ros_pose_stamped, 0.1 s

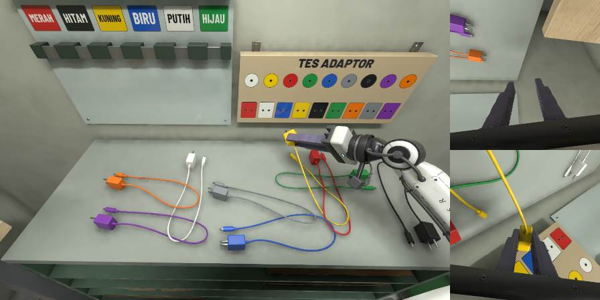R 536 -357 109, 82 38 -43, 5 69 72, 23. L 484 370 215, 70 2 -71, -3 100 0, 40. Base. Head -16 43. Camera 150 -23 499, 70 -20 -68, -28 -96 0
right_pose: {position: {x: 0.5358, y: -0.3574, z: 0.1090}, orientation: {x: 0.203, y: 0.820, z: 0.337, w: 0.416}}
right_gripper: {position: 0.0228}
left_pose: {position: {x: 0.4837, y: 0.3702, z: 0.2146}, orientation: {x: -0.016, y: 0.925, z: 0.006, w: 0.380}}
left_gripper: {position: 0.0404}
base: {forward: 0.0000, left: 0.0000, turn_left: 0.000}
head: {pan: -0.279, tilt: 0.752}

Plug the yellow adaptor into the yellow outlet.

right_pose: {position: {x: 0.5253, y: -0.3682, z: 0.1235}, orientation: {x: 0.256, y: 0.762, z: 0.436, w: 0.404}}
right_gripper: {position: 0.0005}
left_pose: {position: {x: 0.4837, y: 0.3702, z: 0.2145}, orientation: {x: -0.016, y: 0.925, z: 0.006, w: 0.380}}
base: {forward: -0.0002, left: 0.0000, turn_left: 0.000}
head: {pan: -0.277, tilt: 0.750}
